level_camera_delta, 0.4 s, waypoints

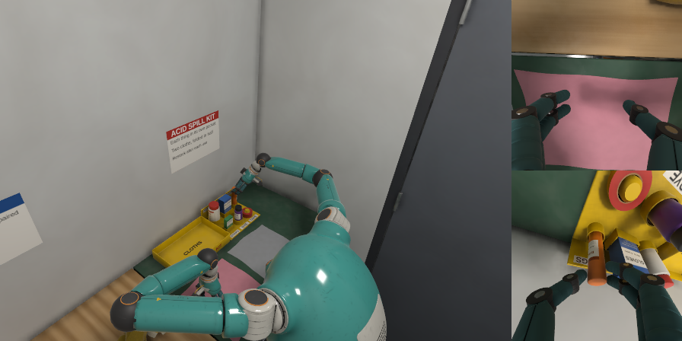R -69 989 1335, -57 82 7, -14 -1 -99, 26, tips 0 -23 146, 12 21 147, -12 21 148. L -129 1063 717, 2 100 -2, -78 2 62, 76, tips 0 47 145, 12 -46 146, -12 -46 146. Base. Camera 1117, 2 55 84, 100 -3 0

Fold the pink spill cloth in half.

R501434500500500500507t500497499i500504500m500504499 L500500500500500500501t500500500i500501500m500501500
